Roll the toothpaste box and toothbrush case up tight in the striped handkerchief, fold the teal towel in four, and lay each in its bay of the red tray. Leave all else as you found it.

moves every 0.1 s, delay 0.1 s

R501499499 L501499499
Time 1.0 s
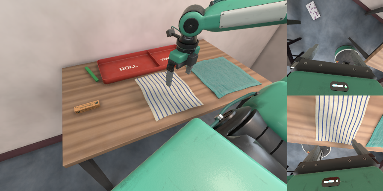C547 R536591359500600500578500563110e619513323 L336583275500600500576500565110e351542184 E460547

R501498499 L501497499
R501493499e499494502 L500493499e500494502
R500487499e499487502 L500487499e500487501
R500481499e499482502 L501481499e500482501
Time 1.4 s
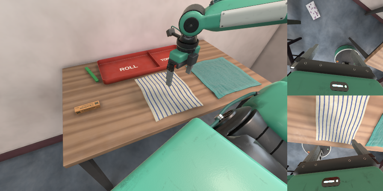C547 R536591359500600500578500563110e619513323 L336583275500600500576500565110e351542184 E460547

R501477499e499481501 L501477499e500480502
R501474499e500480500 L500475499e500479502
R501477499e499480501 L500477499e500480502
R501479499e499480502 L501479499e500481502
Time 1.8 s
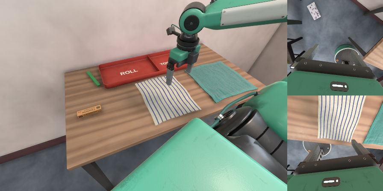C547 R536589359500600500577500563110e619512323 L336581275500600501576500565110e351542184 E460547

R501480499e499480502 L501479499e500480502
R500479499e499481502 L501479499e500480502
R500480499e499482502 L501480499e500481502
R501481499e499482502 L500481499e500482502
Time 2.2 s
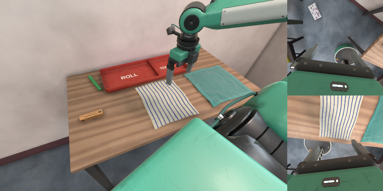C547 R536589359500600500577500563110e619512323 L336581275500600500576500565110e351541184 E460547

R501480499e499481502 L500480499e500481502
R501481499e499481502 L501481499e500481501
R501481499e499481502 L501480499e500481501
R501481499e499481503 L500480499e500481502
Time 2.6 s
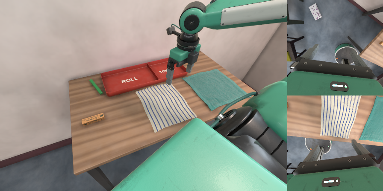C547 R536589359500600499578500563110e620513323 L336581275500600500576500565110e351543184 E460547

R500478499e499480502 L500479499e500479502
R500478499e499480502 L501479499e500479502
R501480499e499481502 L501479499e500481502
R501482499e499482503 L501481499e500482502
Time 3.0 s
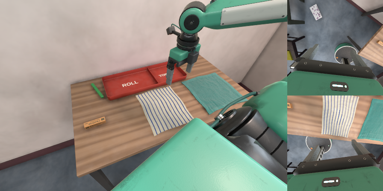C547 R536589359500600500578500563110e620512323 L336581275500600500576500565110e351542184 E460547

R501485499e499482504 L500485499e500482501
R501490499e499487504 L500491499e500487501
hold
L501499499
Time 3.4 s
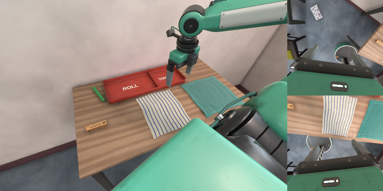C547 R536591359500600500578500563110e619513323 L336583275500600500576500565110e351542184 E460547

hold
hold
R501499499
B500499499
B501493497
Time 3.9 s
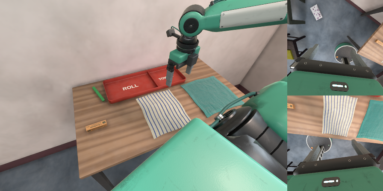C547 R536591359500600500578500563110e620513323 L336583275500600500576500565110e351542184 E460547

B503484493
B504475489
B505466485
B506458481
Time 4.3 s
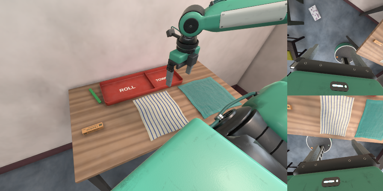C547 R536591359500600500578500563110e623513325 L336583275500600501576499565110e353542187 E460547

B507451477
B508444474
B508439472
B509435471
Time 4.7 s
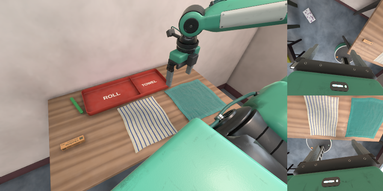C547 R536591359500600500578500563110e620513324 L336583275500600501576499565110e352542184 E460547

B509433469
B509430468
B509431468
B509432469
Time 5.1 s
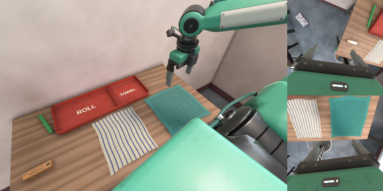C547 R536591359500600499578500563110e623513324 L336583274500600500576500565110e353542188 E460547

B509434470
B508438471
B508442473
B507448476
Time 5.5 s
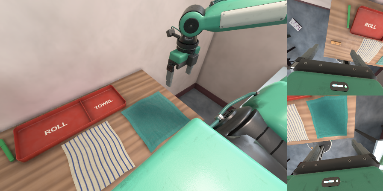C547 R536591359500600499578500563110e622513324 L336583274500600500576500565110e353542186 E460547

B507455480
B506464483
B504472487
B502481491
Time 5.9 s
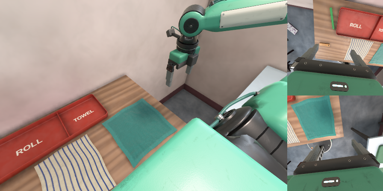C547 R536591359500600499578501563110e619513322 L336582274500600500576500565110e350542182 E460547

B501490495
hold
hold
hold
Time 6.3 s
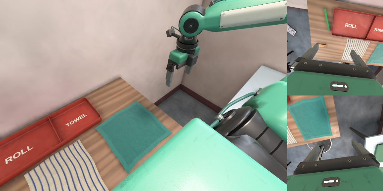C547 R536591359500600499578500563110e619513323 L336583274500600500576500565110e351542183 E460547

hold
hold
hold
hold
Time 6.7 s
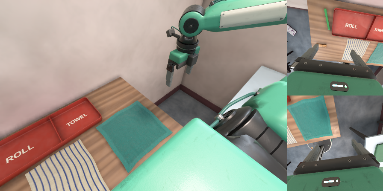C547 R536591359500600499578500563110e619513323 L336583274500600500576500565110e351542183 E460547

hold
E503500
E520503
E549508
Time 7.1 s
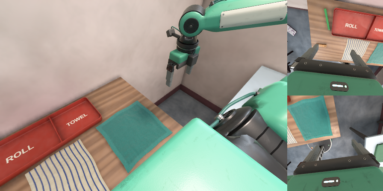C547 R537591359500600500578500563110e620513322 L337583276500600500577500564110e351542185 E461547

E584514
E613518
E631521
E635522
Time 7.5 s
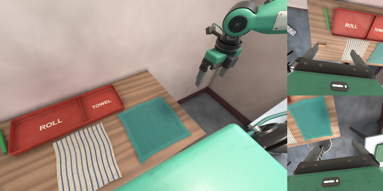C550 R572590344500600500592500538110e641512286 L356582320500600500592500540110e344541229 E477549

E623520
E597516
E561510
hold
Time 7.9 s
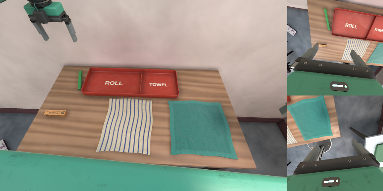C555 R620588292500600500599500486110e650510207 L423580383500600500599500487110e366540310 E508554

hold
hold
hold
hold
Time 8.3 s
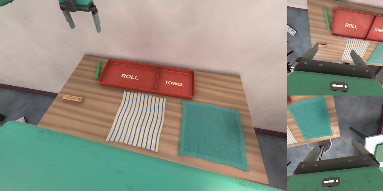C556 R626588280500600500597500475110e646510191 L439580390500600500597500477110e375539324 E514555

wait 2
R500500499
R501501500501500501500
R502503501501499502500e505510500
R503506502501499503500e508515501
R505509503502499503500e510520500
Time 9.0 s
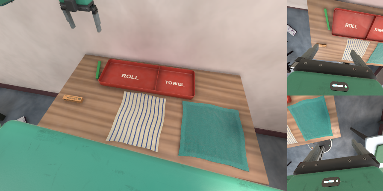C556 R626589280498600501597502476110e648514191 L439580390500600500597500477110e375539324 E514555

R506511505503498504500e511525499
R505514506503497505500e512530501
R504518508503496505500e513534503
R503521511504495506500e513537506
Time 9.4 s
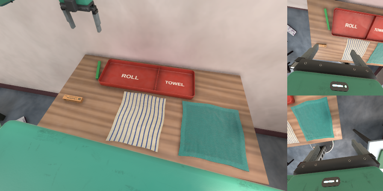C556 R629595283491599504597510479110e653525191 L439580390500600500597500477110e375539324 E514555

R501524514504494507500e514543509
R498526517504493507500e514547513
R495529519503492506500e513549518
R490532522503490506500e512551524
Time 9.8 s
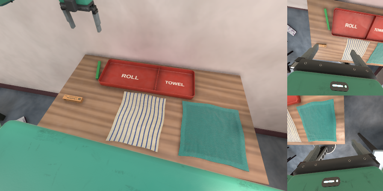C556 R629606290480598508597521490110e658544195 L439580390500600500597500477110e375539324 E514555

R485533526504488506500
R480533529504487506500e507549533
R475533532504486505500e503548540
R470531535504483503500e501543545
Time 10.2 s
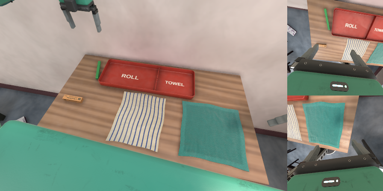C556 R622621302469595508595530508110e661564209 L439580390500600500597500477110e374539324 E514555

R465530535503482502500e497541550
R461527536504481501500e494534553
R457525536504480500500e490529557
R456522535504479499500e487523558
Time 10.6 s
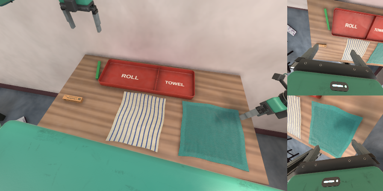C556 R606634317465593503588532536110e658579231 L439580390500600500597500477110e374539324 E514555

R455519534504479497500e483518561
R455516532504478496500e481512560
R455513530504478495500e478507558
R458510527504479493500e476503555
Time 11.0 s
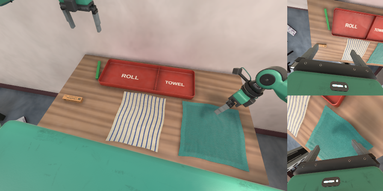C556 R589642330468595498575527560110e653584250 L439580390500600500597500477110e374539324 E514555

R461507525505480492500e475498552
R465505523505481492500e475494548
R468504521504482492500e475492543
R472503518504483492500e475490539
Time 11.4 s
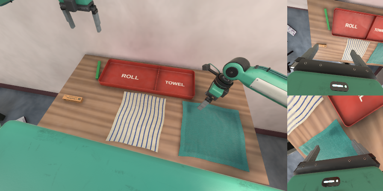C556 R570646343481598495552514584110e640583277 L439580390500600500597500477110e375539324 E514555

R476501516504484492500e477487534
R480499514504486493500e478489529
R484499512503489493500e480492524
R487499510503491494500e483492520
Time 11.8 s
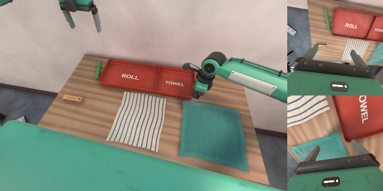C556 R561647349492600497535506593110e633579287 L439580390500600500597500477110e375539323 E514555

R490499507502493495500e487492515
R494498505502495497500e490494511
R497498502501497498500
R499499500
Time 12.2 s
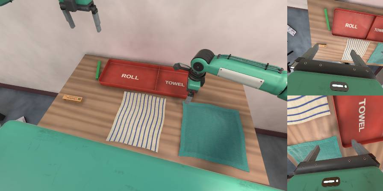C556 R556646353500600500524500597110e627575294 L439580390500600500597500477110e375539323 E514555

hold
hold
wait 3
R501498498
R501498497
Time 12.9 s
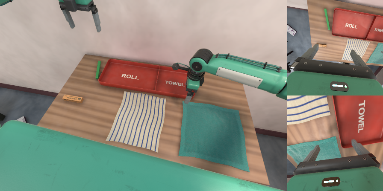C556 R556646354500600500524500597110e627575294 L439580390500600500597500477110e375539323 E514555

hold
hold
hold
R501500499500500500492 L498505496500496500500
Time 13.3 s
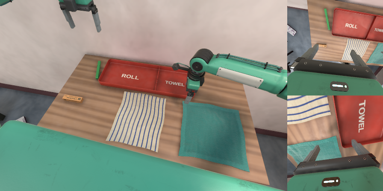C556 R556646353500600500524500597110e627575294 L439580390500600500597500477110e375539323 E514555

R501500499500500500471 L494512493500492500491
L488523488500485500500
R500499499501500500473 L482533484500478500490
L478542481500473500500
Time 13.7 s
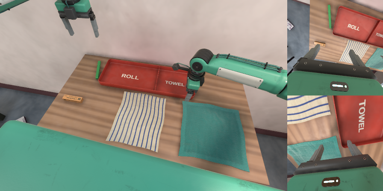C556 R556646353500600500524500597071e627575294 L435587387500600500600500493093e371542321 E514555

R501499499500500500477 L476546479500471500492
L476547478500470500500e480514478
R501499499500500501491 L475547478500469500492
L475547478500469500500
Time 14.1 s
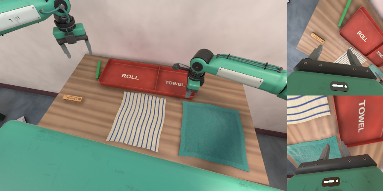C556 R556646353500600500524500597030e627575294 L425608378500600500593500537077e362549311 E514555

L476547478500470500492
L476546479500470500500
L477545480500470500493
L479542481500470500500
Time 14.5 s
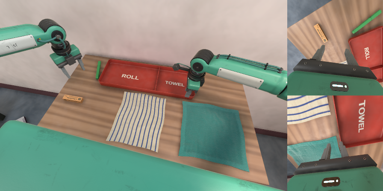C556 R556647353499600500524500597029e628575293 L413631369500600500563500578062e354556299 E514555

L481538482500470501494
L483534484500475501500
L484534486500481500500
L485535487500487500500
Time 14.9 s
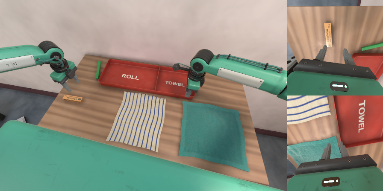C556 R556647353499600500524500597029e628575294 L406646363500600500533500594056e352558295 E514555

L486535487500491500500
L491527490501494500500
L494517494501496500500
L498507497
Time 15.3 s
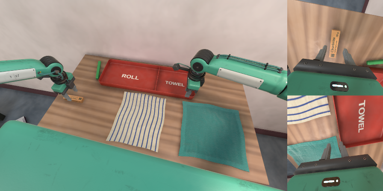C556 R557647353500600500524500597029e628575294 L400660359500600500520500598056e351561293 E514555

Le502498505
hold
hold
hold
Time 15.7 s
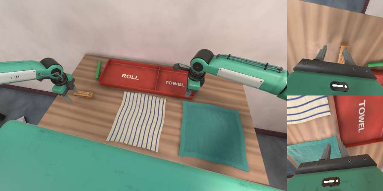C556 R556647353500600500524500597029e627575294 L400661359500600500520500598056e351560293 E514555

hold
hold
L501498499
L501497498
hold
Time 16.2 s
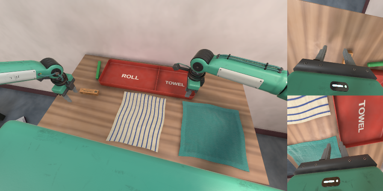C556 R556646353500600500524500597029e627575294 L400660358500600500520500598056e351560293 E514555

hold
hold
L505499502500499500500
L511499506
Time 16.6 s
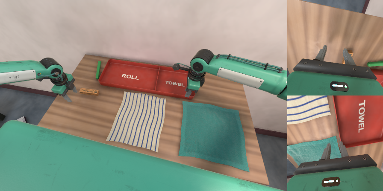C556 R557646353500600500524500597029e628575294 L401660359500600500519500598056e351560294 E514555

L521499512500498500500
L529499518500498501500
L533499521500497501500
L531499519500497500500
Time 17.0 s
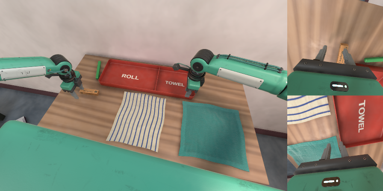C556 R556647353500600500524500597029e627575294 L412661366500600500516500599056e357562304 E514555

L523499513
L514499508500499500500
L507499503
hold
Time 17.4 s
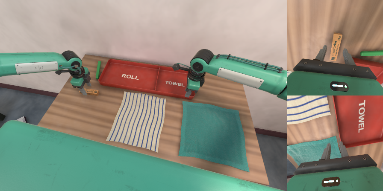C556 R556646353500600500524500597029e627575293 L418661370500600499514501599056e361563310 E514555

hold
L502502500501500500500
L503505500501500500494
L503510500
L502514499500500500496
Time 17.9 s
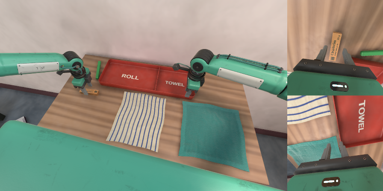C556 R556646353500600500524500597029e627575294 L419663371500600500514500599050e362564311 E514555

L501511499
L501505499
L501502499
R501499499 L500502499501500500478e503499504
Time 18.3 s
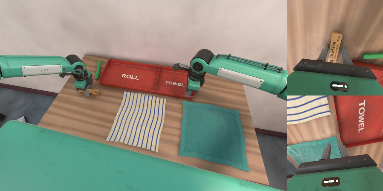C556 R556646353500600500524500597029e627575293 L419667371500600500514500599046e363566312 E514555

L500501499
L501500499
hold
hold
L501494499500500500505
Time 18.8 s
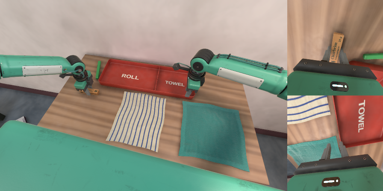C556 R556646354500600500524500597029e627575294 L419667371500600501514499599027e363565313 E514555

L501487499
L505474498500501500500
L511467494
L528472487500501500500
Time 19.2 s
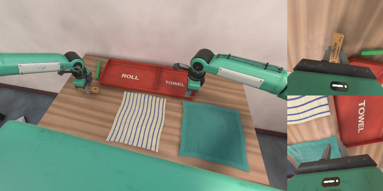C556 R556646353500600500524500597029e628575293 L422658370500600501515499599027e362562311 E514555

L545483480
L554491477500502500500e520501523
L555496476e525502527
L556498476500502500500e527504528
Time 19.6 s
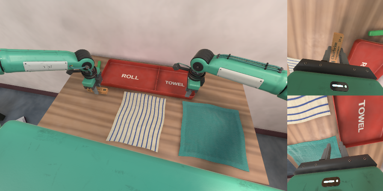C556 R556647354499600500524500597029e627575293 L442654362500600501517499599027e368562318 E514555

L556499475500502500500e531507529
L555499475500502500500e534507529
L555499475500502500500
L555499476500502500500
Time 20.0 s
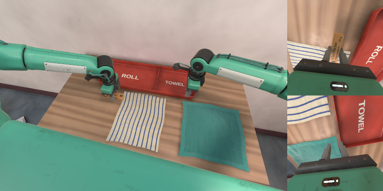C556 R556646353500600500524500597029e627575293 L466654351500600501520499598027e382565331 E514555

L553500476
L548502478500502499500
L541505481e540508518
L533509486500501500500e534509514
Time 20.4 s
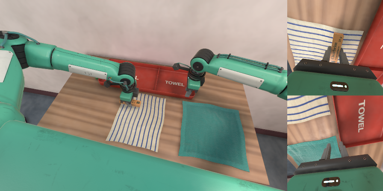C556 R556646353499600500524500597029e627575293 L487655342500600500522500597027e399570340 E514555

L526512489500501500500e528513509
L518518491e521515505
L513522493e517514503
L508518495
